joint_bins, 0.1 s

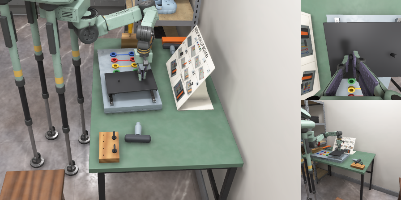R joints -37 100 74 123 72 97 -19, 568 -170 129, 0 0 -100, -94 -34 0, 9. Torso joints 606. Base. Camera 786 -1621 1197, -9 76 -64, 98 16 6

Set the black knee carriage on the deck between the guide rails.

127 124 134 131 134 125 128 0 128 128 128 128
